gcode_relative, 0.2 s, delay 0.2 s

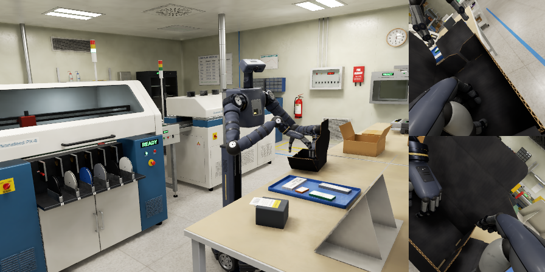R 495 -120 981, 16 7 -99, 91 37 17, 96, tips 15 -12 123, 21 105 124, 4 106 125, -12 107 121, -28 104 102. L 502 73 868, 1 -1 -100, -20 98 -1, 30, tips 15 -24 124, 21 -69 126, 4 -69 125, -12 -69 122, -28 -72 109. Base. Camera 1244 -1837 1428, -65 73 -19, 75 66 -3

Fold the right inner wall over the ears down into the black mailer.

T1 G91 G1 X29.4 Y-17.3 Z24.1 A9.9 B5.6 C-8.2 S62.4
T1 M100 (thumb) 0.1 4.2 -0.2
T1 M100 (index) 0.0 -3.9 -0.1
T1 M100 (middle) 0.0 -6.5 0.0
T1 M100 (ring) 0.0 -7.7 0.1
T2 G91 G1 X0.0 Y0.0 Z0.0 A0.0 B0.0 C0.0 S31.0
T2 M100 (index) 0.0 0.1 -1.0
